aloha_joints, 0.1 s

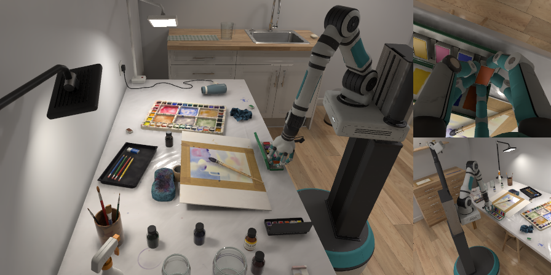R joints -37 34 132 -45 12 15, 390 202 35, 16 -7 -98, 40 92 -1, 26, tips 0 -18 146, 24 -9 147, 13 17 146, -15 19 147, -18 -6 145. Torso joints 691. Base. Camera 593 1360 891, 10 -83 -55, -99 -14 3
[-0.647, 0.596, 2.310, -0.794, 0.216, 0.267, 0.17, 0.000, -0.018, 0.146, 0.024, -0.009, 0.147, 0.013, 0.017, 0.146, -0.015, 0.019, 0.147, -0.018, -0.006, 0.145, 0.691, 0.000, 0.000, 0.000]

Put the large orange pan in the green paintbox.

[-0.646, 0.611, 2.305, -0.835, 0.208, 0.308, 0.07, 0.000, -0.015, 0.144, 0.010, -0.001, 0.140, 0.008, 0.010, 0.142, -0.003, 0.008, 0.139, -0.017, -0.004, 0.144, 0.691, 0.000, 0.000, 0.000]
